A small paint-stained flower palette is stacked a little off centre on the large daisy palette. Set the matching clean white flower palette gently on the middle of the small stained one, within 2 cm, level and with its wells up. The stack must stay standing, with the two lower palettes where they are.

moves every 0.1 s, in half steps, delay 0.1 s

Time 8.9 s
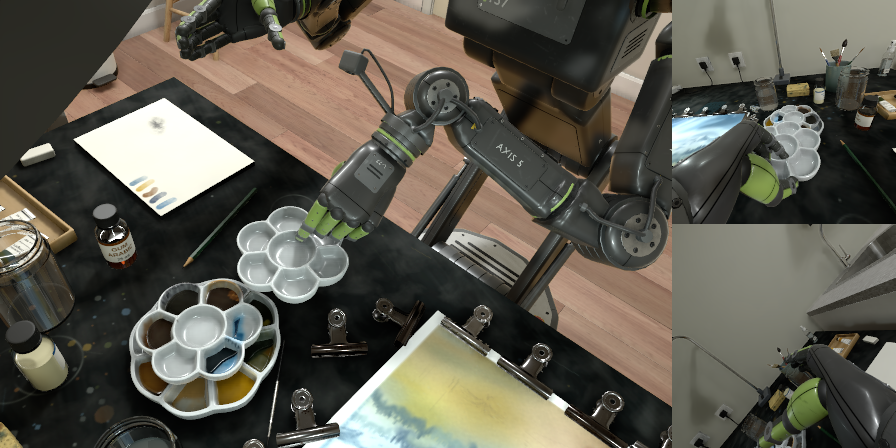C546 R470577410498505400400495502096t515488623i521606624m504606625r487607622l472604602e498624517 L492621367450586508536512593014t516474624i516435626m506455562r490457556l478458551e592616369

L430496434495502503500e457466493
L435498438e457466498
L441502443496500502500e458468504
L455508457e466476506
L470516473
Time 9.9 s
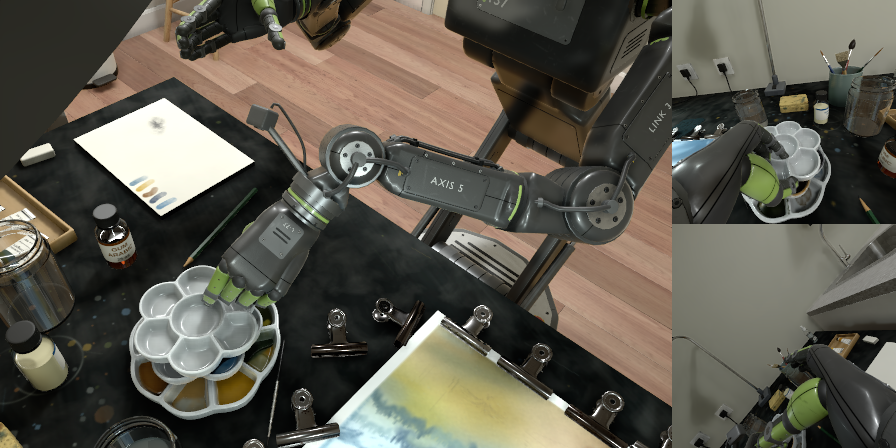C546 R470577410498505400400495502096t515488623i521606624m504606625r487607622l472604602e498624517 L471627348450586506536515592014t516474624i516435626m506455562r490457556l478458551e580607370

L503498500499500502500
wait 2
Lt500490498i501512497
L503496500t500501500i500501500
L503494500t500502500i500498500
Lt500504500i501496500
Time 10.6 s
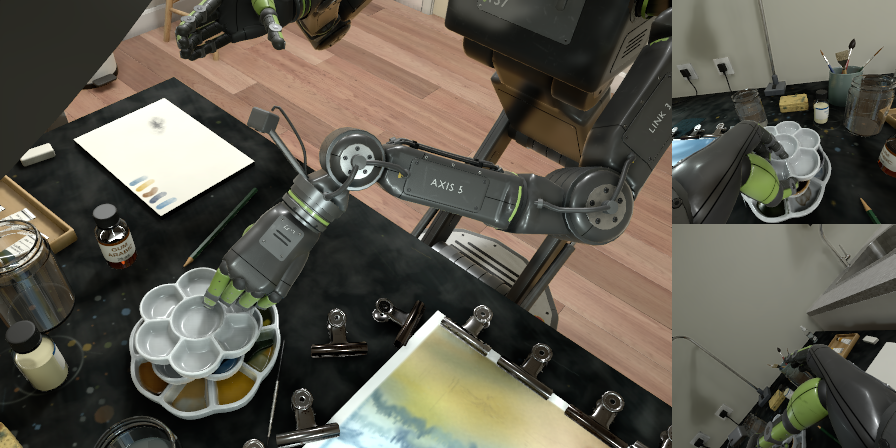C546 R470577410498505400400495502096t515488623i521606624m504606625r487607622l472604602e498624517 L471627348449586505536516592017t515476624i515433626m506455562r490457556l478458551e580607370

L503496500t500509500i500488500m500501503r500501502l500501501
L503496500t500522500i500477499m500501506r500500504l500501503
L503488500t500525500i500473499r500501504l500501503
L504478501t500518500m500500506r500503504l501502506
L507464504i500492500m500500506r500502504l501501504
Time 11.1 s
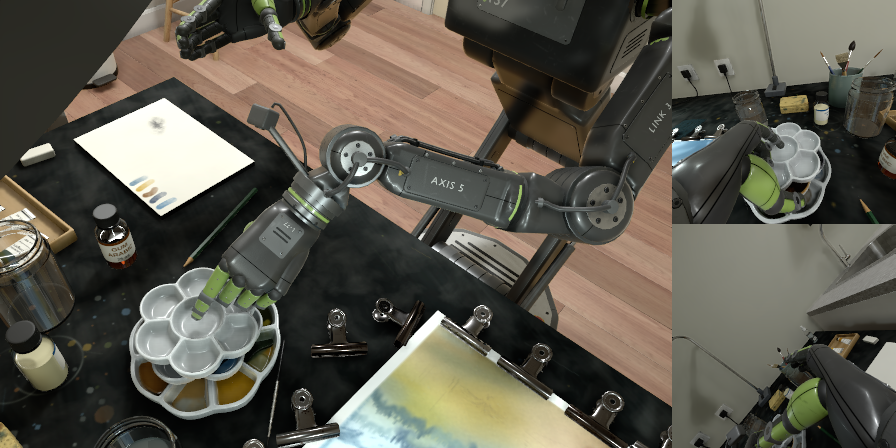C546 R470577410498505400400495502096t515488623i521606624m504606625r487607622l472604602e498624517 L471624348449586505536516592057t515502624i515404625m506456569r490459560l478460555e580607370

L513454506r500502504l500500503
L527444512502500501500m500500503r500500502l500500502
L543440517r500500502
L558446524502500504500r500500502e533504478
L567458529503502505500r500500502e542512478
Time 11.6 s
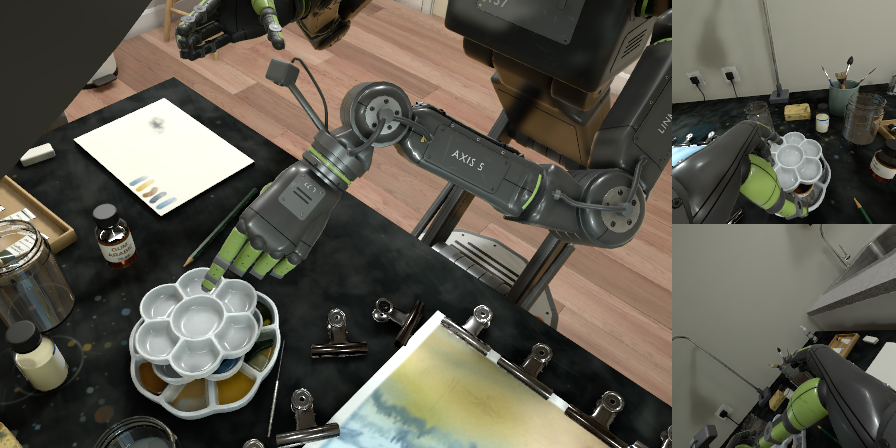C546 R470577410498505400400495502096t515488623i521606624m504606625r487607622l472604602e498624518 L479610352447585505536516592059t515504624i515403625m506456574r490460565l478461559e584606366

L570472532503502505500e545518483
L564480530502502504500
L548486524502502504500
L531492516
L516498508502500501500
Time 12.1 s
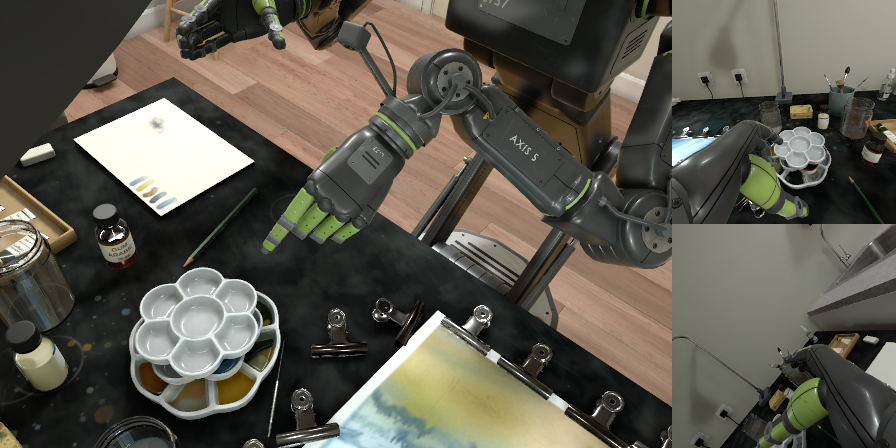C546 R470577410498505400400495502096t515488623i521606624m504606625r487607622l472604602e498624517 L493605358444583508536516592059t515504624i515403626m506456574r490460566l478461559e593610363

L506498502
hold
hold
hold
hold
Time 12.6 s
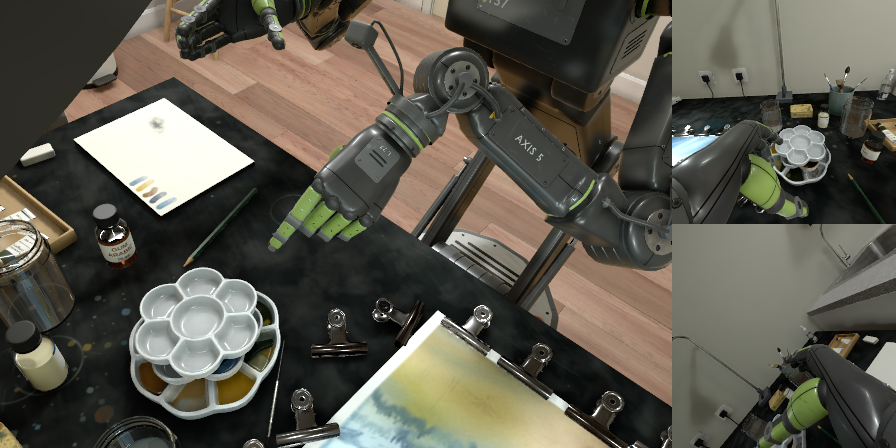C546 R470577410498505400400495502096t515488623i521606624m504606625r487607622l472604602e498624517 L494605358444582508536516592059t515504624i515403625m506456574r490460566l478461559e594610363

hold
hold
hold
hold
hold
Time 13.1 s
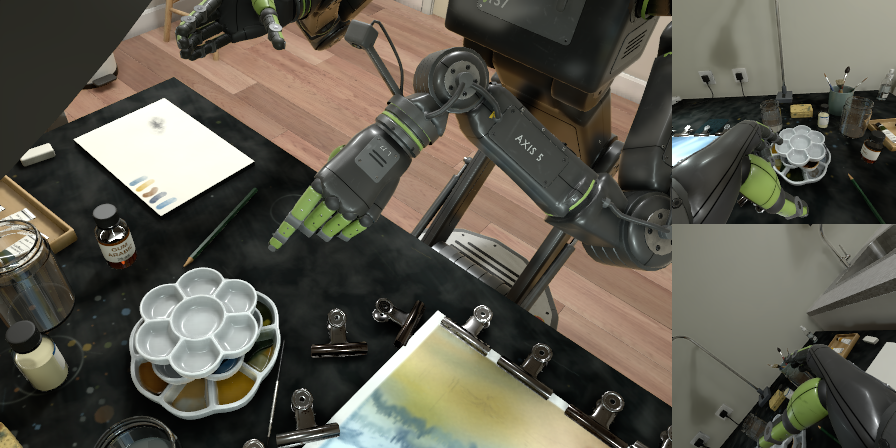C546 R470577410498505400400495502096t515488623i521606624m504606625r487607622l472604602e498624517 L494605358444582508536516592059t515504624i515403625m506456574r490460566l478461559e594610363

done
